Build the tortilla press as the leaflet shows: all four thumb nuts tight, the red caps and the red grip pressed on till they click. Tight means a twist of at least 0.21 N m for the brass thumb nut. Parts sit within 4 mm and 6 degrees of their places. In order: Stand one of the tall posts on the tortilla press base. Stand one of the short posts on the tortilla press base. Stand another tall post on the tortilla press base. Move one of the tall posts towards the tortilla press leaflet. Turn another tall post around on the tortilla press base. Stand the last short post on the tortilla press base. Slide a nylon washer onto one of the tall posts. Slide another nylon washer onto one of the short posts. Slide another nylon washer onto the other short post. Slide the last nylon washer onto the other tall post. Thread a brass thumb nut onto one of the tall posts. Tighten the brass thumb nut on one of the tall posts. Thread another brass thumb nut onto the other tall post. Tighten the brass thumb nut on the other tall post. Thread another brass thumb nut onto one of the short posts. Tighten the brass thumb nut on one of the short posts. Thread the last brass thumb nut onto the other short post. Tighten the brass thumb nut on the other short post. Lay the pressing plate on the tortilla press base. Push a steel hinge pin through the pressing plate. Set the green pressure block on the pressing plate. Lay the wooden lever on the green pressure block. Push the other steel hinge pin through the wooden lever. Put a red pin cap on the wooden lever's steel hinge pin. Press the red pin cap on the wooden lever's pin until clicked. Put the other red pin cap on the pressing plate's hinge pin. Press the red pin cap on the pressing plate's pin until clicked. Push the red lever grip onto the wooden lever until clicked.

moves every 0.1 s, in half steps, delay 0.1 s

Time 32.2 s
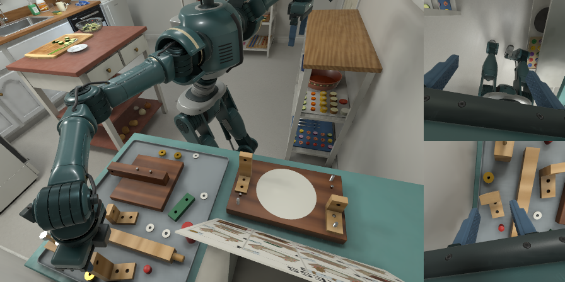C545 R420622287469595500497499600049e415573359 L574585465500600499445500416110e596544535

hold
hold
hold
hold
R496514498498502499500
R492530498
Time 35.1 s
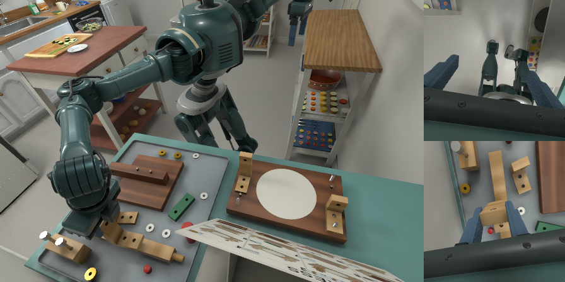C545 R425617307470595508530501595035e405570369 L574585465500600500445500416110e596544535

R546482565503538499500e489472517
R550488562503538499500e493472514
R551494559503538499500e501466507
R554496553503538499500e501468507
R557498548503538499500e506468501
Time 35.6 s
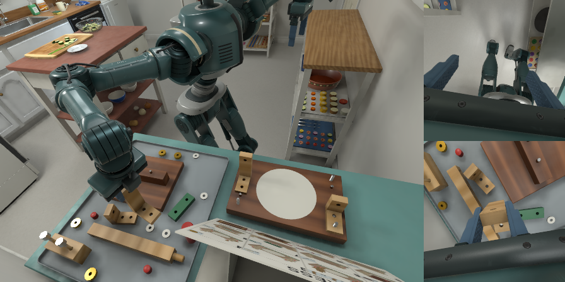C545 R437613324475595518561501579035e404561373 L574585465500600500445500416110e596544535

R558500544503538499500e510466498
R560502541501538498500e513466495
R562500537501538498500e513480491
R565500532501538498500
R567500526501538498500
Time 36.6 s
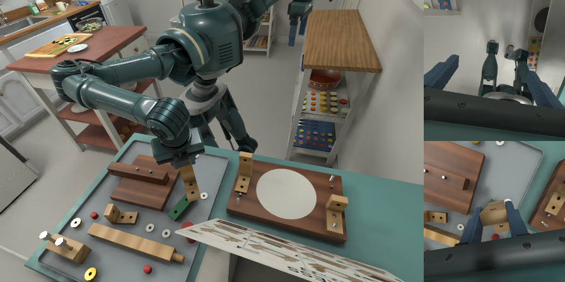C545 R473613341493595530598501520035e413561363 L574585465500600499445500416110e596544535

R579498503500536500500
R582500496500538500500
R584500492500538500500
R586502489500536500500
R584504488500534500500
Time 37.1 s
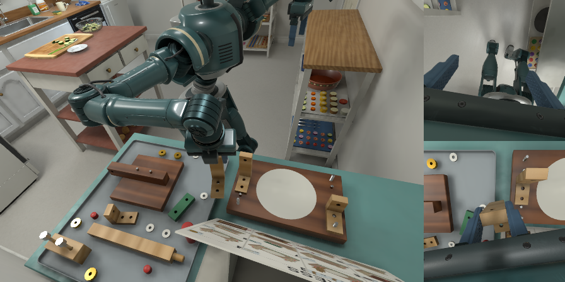C545 R498613341505595530598500481035e426575351 L574585465501600499445500416110e596544535

R563512491500528500500
R539520493501518498500e523514489
R518514495
R505504498
hold
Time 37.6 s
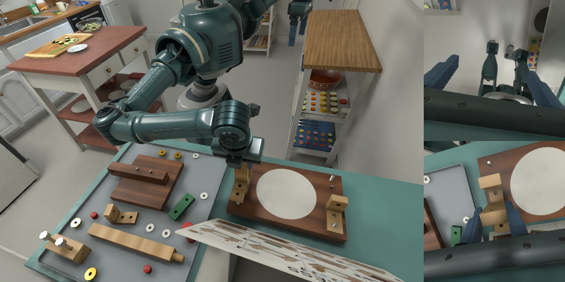C545 R508616339510595530595500467035e433580348 L574585465501600499445500416110e596543535

hold
hold
R499504502499500502500
R499510502496500503500
R500512500
R500510500
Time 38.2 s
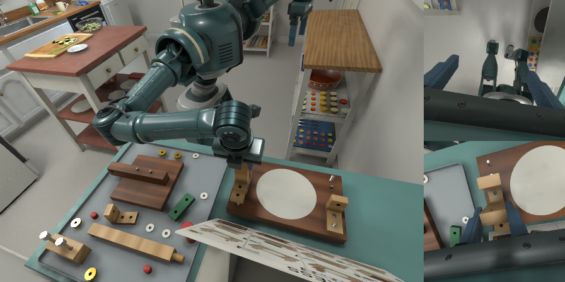C545 R508618339509596528595500468035e433580348 L574585465500600499445500416110e596544535

R500510500
R500512500
R500512500
R500510500
R500510500
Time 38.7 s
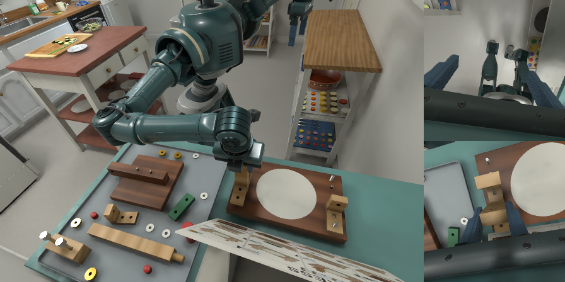C545 R508621339509596528595501468035e433580349 L574585465500600499445500416110e596543535

R500510500
R500512500
R500512500
R500500500
hold
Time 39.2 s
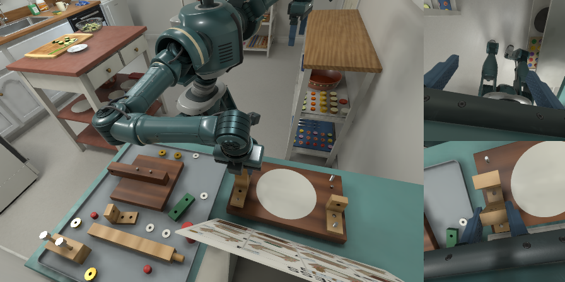C545 R508623339509596528595500468035e433581349 L574585465500600499445500416110e596543535

hold
hold
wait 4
R502500501500498500500
R502502501
R502508501
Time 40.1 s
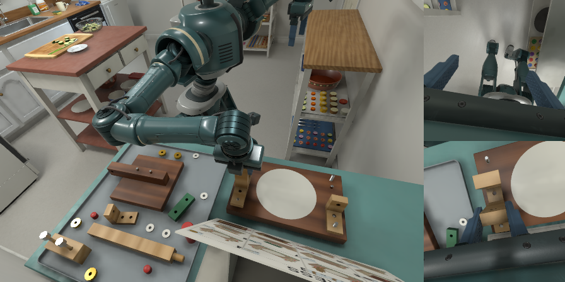C545 R508623339508596528595501468035e433581348 L574585465500600499445500416110e596543535

R500512500
R501518498
R501500498500500500500
hold
hold
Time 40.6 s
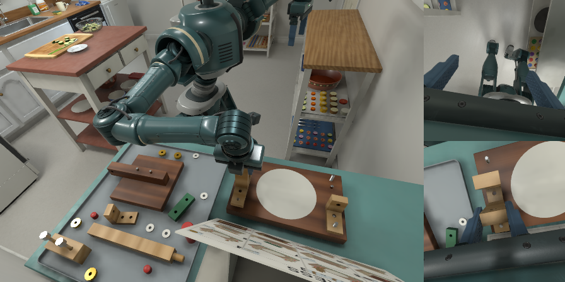C545 R508623339509596528595501469035e433581348 L574585465500600499445500416110e596544535

hold
hold
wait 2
R500500500503500499500
R499500502
R499504502
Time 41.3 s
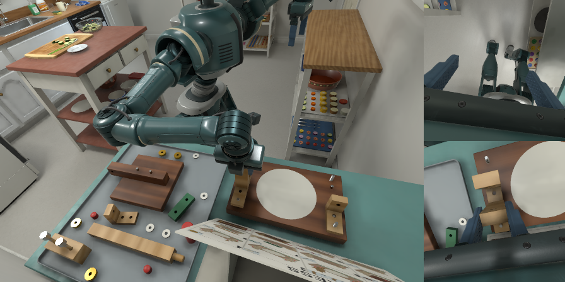C545 R508623339509595528595501469035e433581348 L574585465500600499445500416110e596543535

R499510502
R499514502
R500520500
R500524500
R501502498
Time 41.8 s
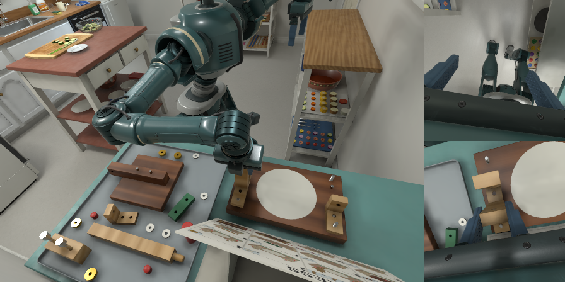C545 R508623339509596528595500469035e433581349 L574585466501600499445500416110e596543535

hold
R500502500
hold
hold
hold
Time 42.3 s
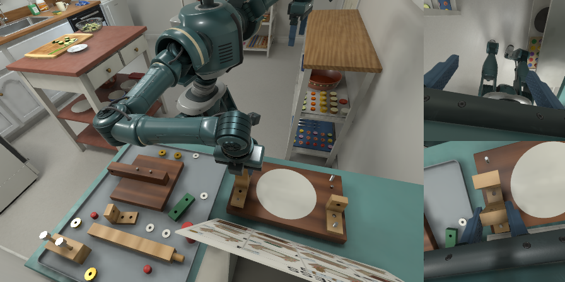C545 R508623339509595528595500469035e433581348 L574585465500600499445500416110e596544535

R499498502
R499496502
R500496500
hold
R500498500
hold
R500498500500502500500
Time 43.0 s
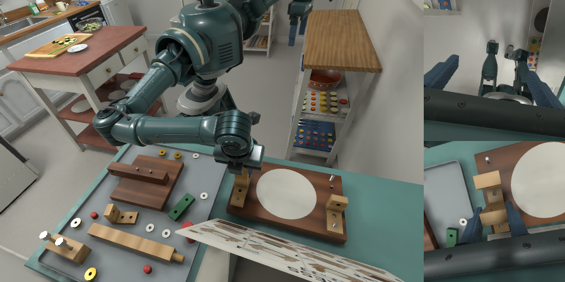C545 R508622339509595529595501469035e433581348 L574585465500600499445500416110e596543535

R501500503500504500500
R502502505501504498500
R502506505
R502510505
R502512505
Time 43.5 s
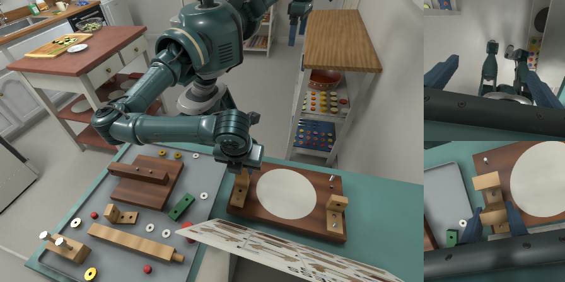C545 R508623340510596528594499466035e432580349 L574585465500600499445500416110e596543535

R501516503
R501520503
R501500498500500500500
R502500501502500501500
hold
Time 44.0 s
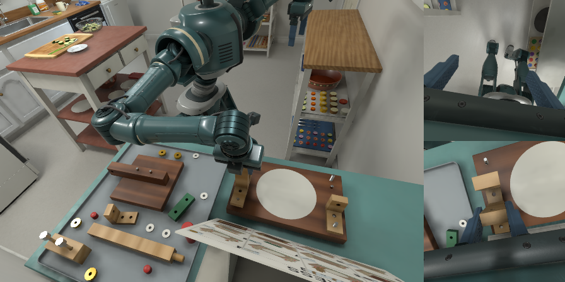C545 R508623339510595528594500466035e432581349 L574585465500600500445500416110e596544535

hold
hold
hold
R500498504
R500496504
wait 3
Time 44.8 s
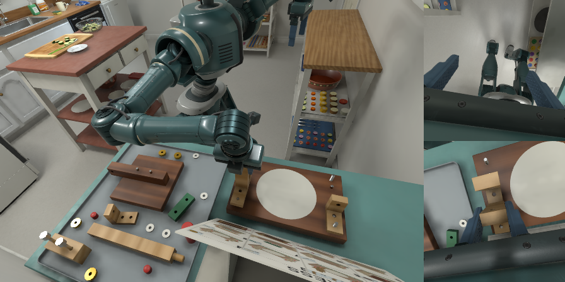C545 R508623340510596528594500466035e432580349 L574585465500600499445500416110e596543535

R502496505503502499500
hold
R502500505
R502506505
R500510504
R501514503
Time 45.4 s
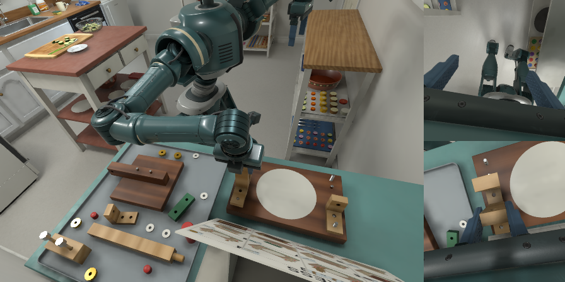C545 R508623340511596527594499466035e432580349 L574585465500600499445500416110e596543535

R501520503
R501524503
R500500500
hold
hold
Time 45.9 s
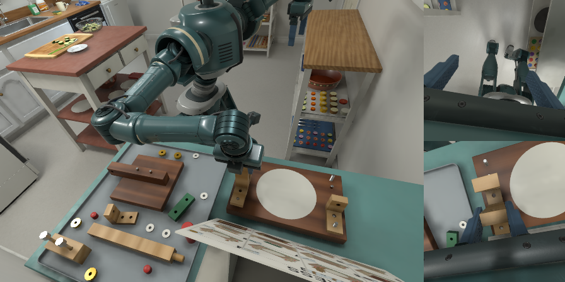C545 R508623340511595529594500466035e432580349 L574585465500600499445500416110e596544535

hold
hold
hold
R501498503
R500496504
hold
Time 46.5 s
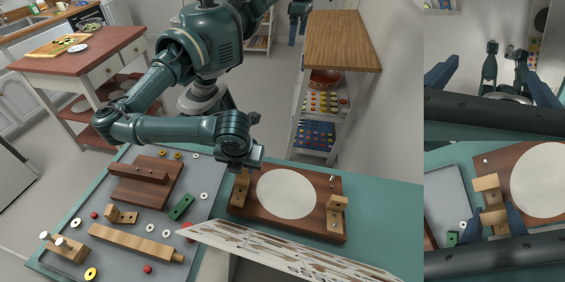C545 R508623340511595528594500466035e432580349 L574585465500600499445500416110e596544535

R501494503503500499500
hold
hold
R501498503
R500498504505500498500
R500500504508498497500
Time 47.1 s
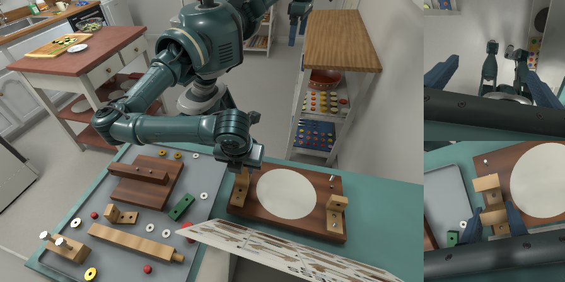C545 R508622340511595529594499466035e432580349 L574585465500600499445500416110e596543535

R500504504
R500508504
R501512503504500500500
R501514503
R501520503
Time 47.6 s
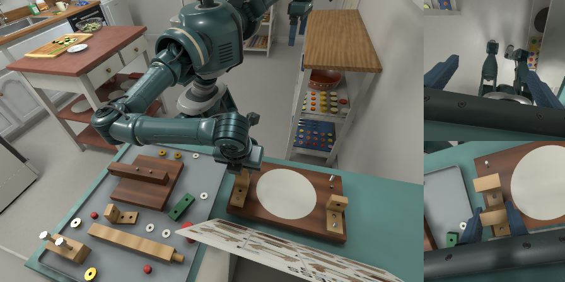C545 R508623340512594532594500467035e432580349 L574585465501600499445500416110e596543535

R501524503
R500500500
hold
R499502502500500500500
R499500502
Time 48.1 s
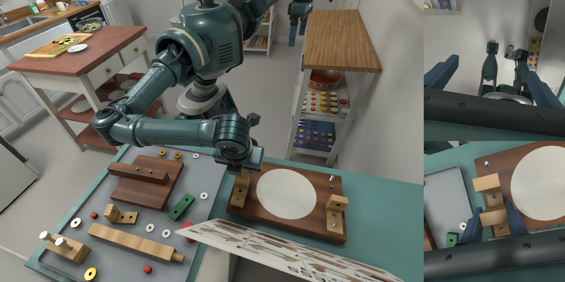C545 R508623340512594532594500467035e432581349 L574585465500600499445500416110e596544535

hold
hold
R501498503
R501496503
hold
hold
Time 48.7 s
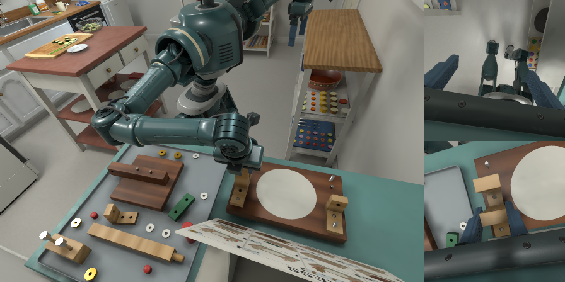C545 R508623340512594532594500467035e432580349 L574585465500600499445500416110e596543535

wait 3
R500500500
R500506500
R500510500
R500512500
R500518500
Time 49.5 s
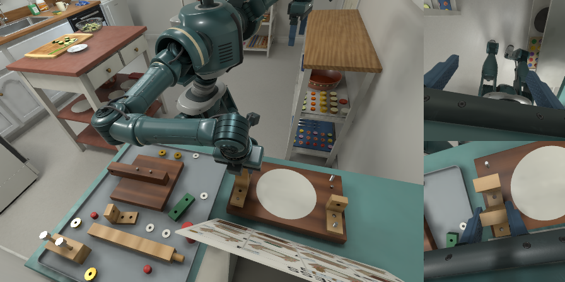C545 R508623340512594532594499467035e432580349 L574585465501600499445500416110e596543535

R500522500
R501500498
R500500500
hold
hold
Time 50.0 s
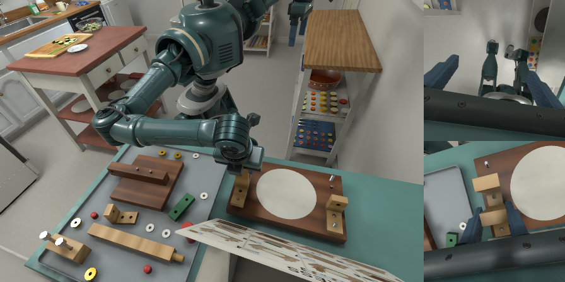C545 R508623340512594532594500467035e432581349 L574585465500600499445500416110e596544535

R500502500
hold
hold
R499504502500502500500
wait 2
R500506500
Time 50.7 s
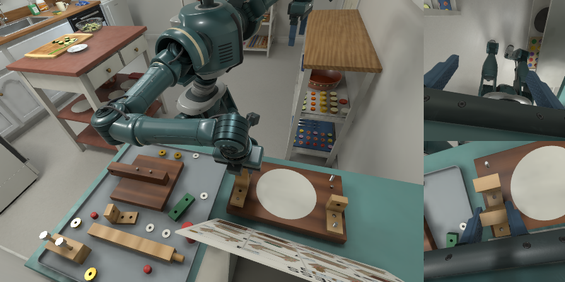C545 R508623340512594532594499466035e432580349 L574585465500600499445500416110e596543535

hold
R499506502
R497506501
hold
R500504504
R501506503
hold
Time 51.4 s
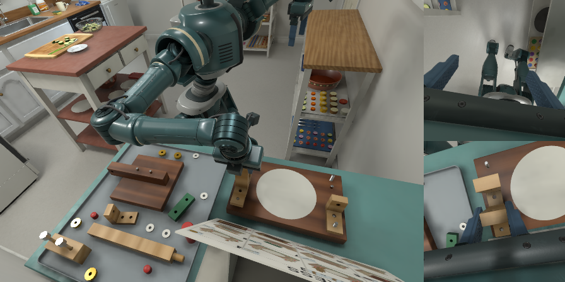C545 R508623340512594532594499466035e432580349 L574585465500600499445500416110e596544535

R502506501
R502504501
R501504498
R499506497
hold
R496506498
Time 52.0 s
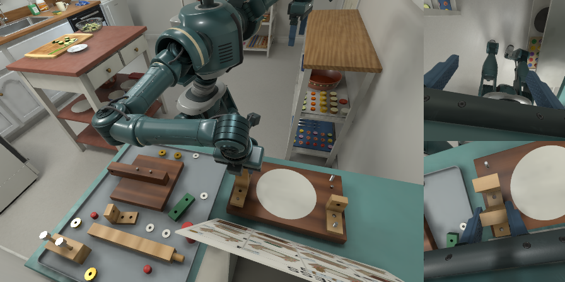C545 R508623340512594532594500466035e432581349 L574585465500600499445500416110e596543535

hold
R496506500
hold
R495504502
R494506504
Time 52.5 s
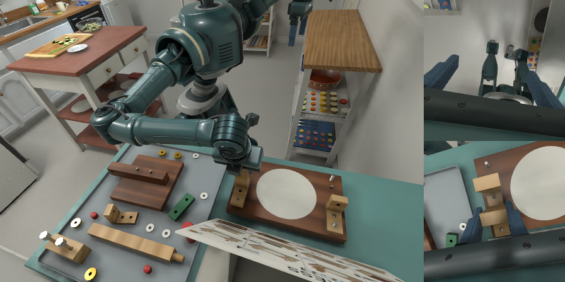C545 R508623340513594532594499466035e431580349 L574585465500600499445500416110e596544535

R496506504
hold
R497506505
R499506506
R501506507
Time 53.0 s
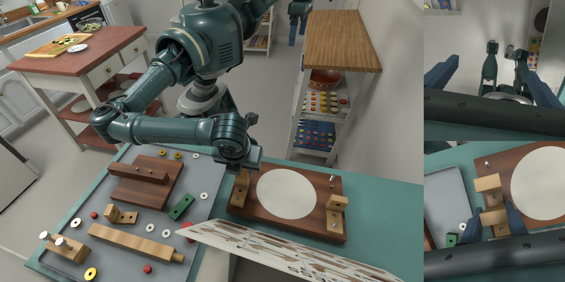C545 R508623340513594531594498466035e431580349 L574585465500600499445500416110e596543535

hold
R504504506
hold
R504506504
hold
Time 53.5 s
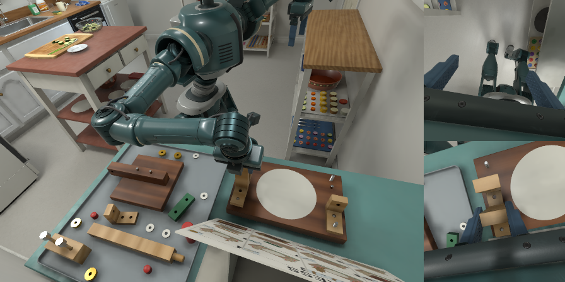C545 R508623340512594531594500466035e432581349 L574585465500600499445500416110e596543535

R505504503
hold
R504506500
R504506497
R504504497
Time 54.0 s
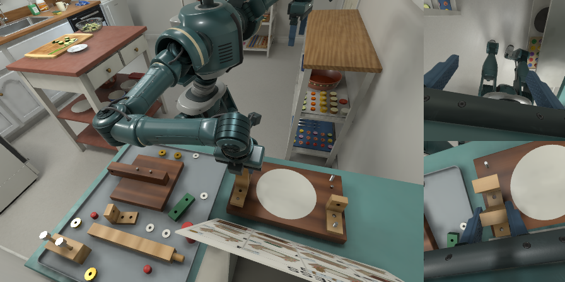C545 R509623340511594532594501466035e433581349 L574585465501600499445500416110e596543535

R502504496
R500506496
R496506496
R496504496
R493506496
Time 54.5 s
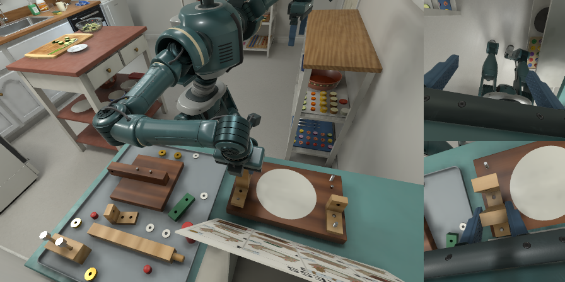C545 R508623340512594533594500466035e432581349 L574585465500600499445500416110e596543535

hold
R494506499
R493506501
R492506503
R494506504
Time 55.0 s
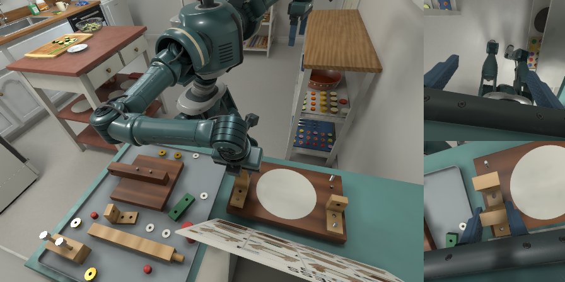C545 R508623340513594532594498466035e431580349 L574585465500600499445500416110e596543535

R493506505
R492506507
R494506508
R496506509
R496506509
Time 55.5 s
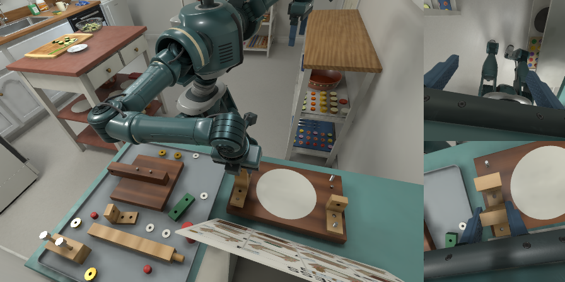C545 R508623340514594531594497467035e430579350 L574585465500600499445500416110e596543535

R497506510
R497506510
R498506508
R501506507
R501506507
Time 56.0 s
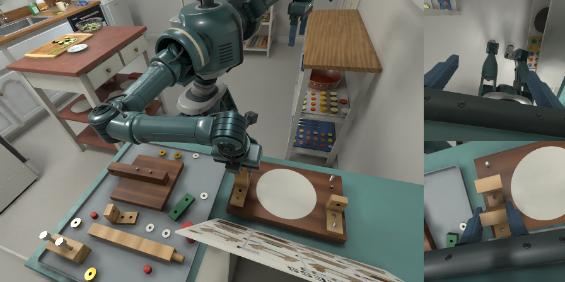C545 R508623341513594531594498466035e431580349 L574585465500600499445500416110e596543535

R503506508
R504506506
R504506504
R504504502
R505504503
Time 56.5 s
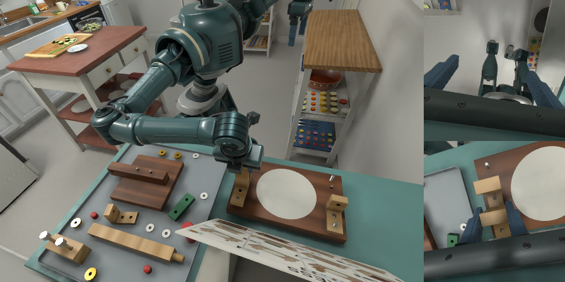C545 R508623341512594531594500466035e432581349 L574585465500600499445500416110e596543535

R506506501
R505506498
R504504496
R505504494
R504506493
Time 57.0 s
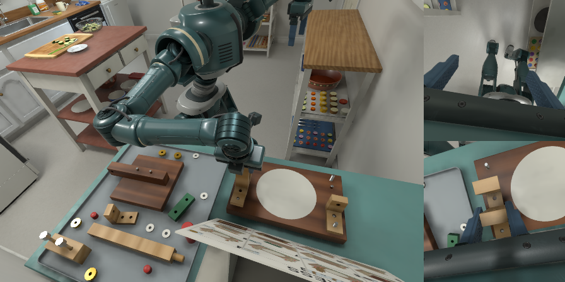C545 R509623341511594533594501466035e433582348 L574585465500600499445500416110e596543535

R502506492
R500504491
R498504490
R498506490
R497506492
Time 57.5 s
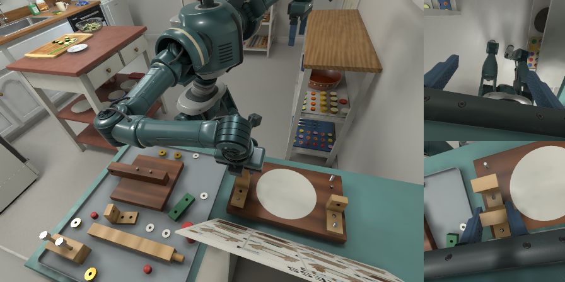C545 R509623340512593534594500466035e433581348 L574585465500600499445500416110e596543535

R496504494
R498504495
R499506497
R499506497497502501500
hold
R499504497
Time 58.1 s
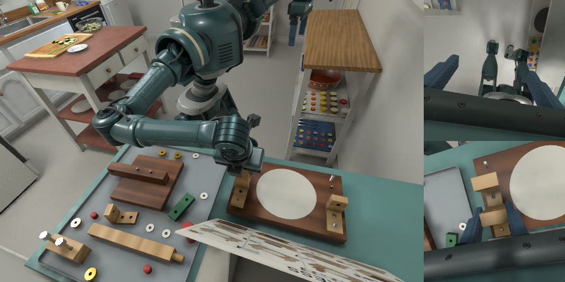C545 R508623340512594533594500466035e433581349 L574585465500600499445500416110e596543535

R497506496
R495506497
R494506499
R492506498
R491506500
hold
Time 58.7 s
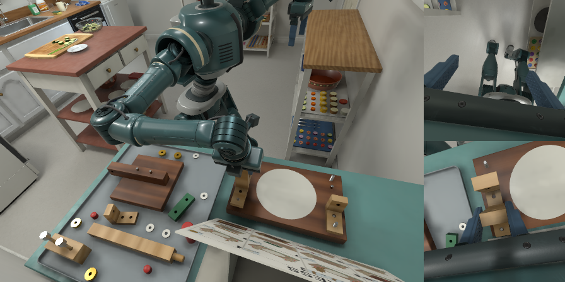C545 R508623340513594533594499465035e431580349 L574585465500600499445500416110e596543535

R492506503
R494506504
R493506505
R492506507
R492506507
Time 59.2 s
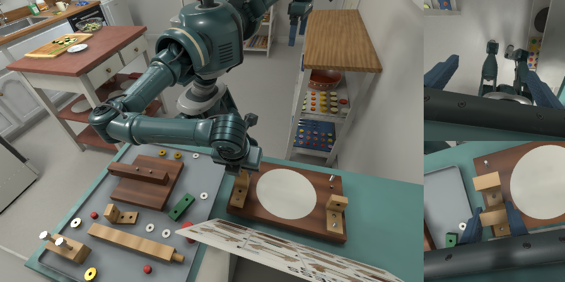C545 R508623340514594531594497466035e430579350 L574585465500600499445500416110e596543535

R494506508
R495506511
R497508510
R498506508
hold
